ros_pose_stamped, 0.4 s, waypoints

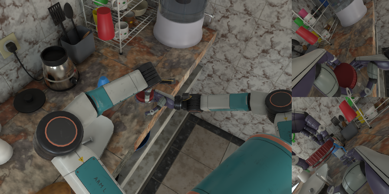R 582 100 70, -29 94 -16, 96 29 0, 74, tips 16 6 123, 21 97 121, 4 92 123, -12 94 121, -28 90 104. L 585 95 153, -4 0 -100, -100 5 4, 62, tips 16 -8 123, 21 -86 123, 3 -85 123, -12 -77 119, -27 -80 107. Camera 3 248 886, 60 -16 -79, -22 -97 4
right_pose: {position: {x: 0.5817, y: 0.0996, z: 0.0701}, orientation: {x: -0.453, y: -0.613, z: -0.387, w: 0.519}}
right_gripper: {position: 0.0738}
right_thumb: {thumb_x: 0.0159, thumb_y: 0.0056, thumb_z: 0.1231}
right_index: {index_x: 0.0210, index_y: 0.0970, index_z: 0.1208}
right_middle: {middle_x: 0.0040, middle_y: 0.0917, middle_z: 0.1230}
right_ring: {ring_x: -0.0122, ring_y: 0.0942, ring_z: 0.1207}
right_little: {little_x: -0.0282, little_y: 0.0904, little_z: 0.1036}
left_pose: {position: {x: 0.5847, y: 0.0948, z: 0.1528}, orientation: {x: 0.689, y: -0.724, z: -0.014, w: 0.016}}
left_gripper: {position: 0.0623}
left_thumb: {thumb_x: 0.0159, thumb_y: -0.0085, thumb_z: 0.1234}
left_index: {index_x: 0.0211, index_y: -0.0864, index_z: 0.1227}
left_middle: {middle_x: 0.0034, middle_y: -0.0853, middle_z: 0.1233}
left_ring: {ring_x: -0.0124, ring_y: -0.0766, ring_z: 0.1191}
left_little: {little_x: -0.0271, little_y: -0.0796, little_z: 0.1067}

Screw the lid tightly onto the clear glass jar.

right_pose: {position: {x: 0.5809, y: 0.1005, z: 0.0672}, orientation: {x: -0.416, y: -0.640, z: -0.350, w: 0.543}}
right_gripper: {position: 0.0587}
right_thumb: {thumb_x: 0.0136, thumb_y: 0.0523, thumb_z: 0.1072}
right_index: {index_x: 0.0216, index_y: 0.0787, index_z: 0.1231}
right_middle: {middle_x: 0.0042, middle_y: 0.0718, middle_z: 0.1210}
right_ring: {ring_x: -0.0120, ring_y: 0.0874, ring_z: 0.1216}
right_little: {little_x: -0.0276, little_y: 0.0853, little_z: 0.1051}
left_pose: {position: {x: 0.5864, y: 0.0936, z: 0.1499}, orientation: {x: 0.388, y: -0.922, z: -0.013, w: 0.010}}
left_gripper: {position: 0.0476}
left_thumb: {thumb_x: 0.0181, thumb_y: -0.0532, thumb_z: 0.1074}
left_index: {index_x: 0.0199, index_y: -0.0540, index_z: 0.1188}
left_middle: {middle_x: 0.0049, middle_y: -0.0669, middle_z: 0.1194}
left_ring: {ring_x: -0.0116, ring_y: -0.0724, ring_z: 0.1185}
left_little: {little_x: -0.0272, little_y: -0.0803, little_z: 0.1067}
